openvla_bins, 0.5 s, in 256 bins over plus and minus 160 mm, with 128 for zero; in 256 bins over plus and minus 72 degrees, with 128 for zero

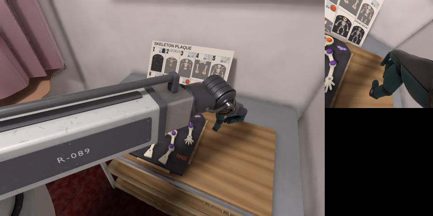R 215 54 627, 6 75 66, 74 -47 48, 28, tips 16 16 107, 16 80 107, 6 37 87, -9 31 79, -18 32 70. Base. Camera 1382, -6 -75 -66

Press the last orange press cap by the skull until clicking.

done
